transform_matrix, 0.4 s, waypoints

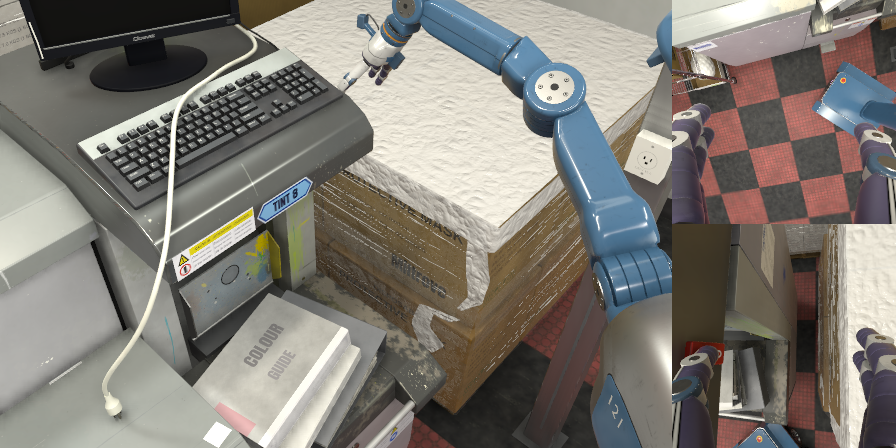R 469 -806 1212, 45 -22 -87, -64 -75 -14, 126, tips 0 -71 147, 12 73 147, -12 73 147. L 529 245 1359, 18 -17 -97, -87 -48 -7, 126, tips 0 75 145, 12 -74 147, -12 -74 147. Camera 540 389 1938, -1 -73 -69, -100 3 -1
right matrix: 0.619 -0.644 0.450 0.469 -0.622 -0.752 -0.220 -0.806 0.480 -0.144 -0.865 1.212; gripper: 0.126; thumb: 0.000 -0.071 0.147; index: 0.012 0.073 0.147; middle: -0.012 0.073 0.147
left matrix: 0.456 -0.872 0.177 0.529 -0.859 -0.483 -0.170 0.245 0.234 -0.074 -0.969 1.359; gripper: 0.126; thumb: 0.000 0.075 0.145; index: 0.012 -0.074 0.147; middle: -0.012 -0.074 0.147

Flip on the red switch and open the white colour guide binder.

right matrix: 0.611 -0.702 0.366 0.447 -0.652 -0.709 -0.271 -0.820 0.449 -0.073 -0.890 1.200; gripper: 0.098; thumb: 0.000 -0.059 0.145; index: 0.012 0.054 0.147; middle: -0.012 0.054 0.147
left matrix: 0.456 -0.873 0.174 0.530 -0.858 -0.483 -0.172 0.246 0.234 -0.071 -0.970 1.358
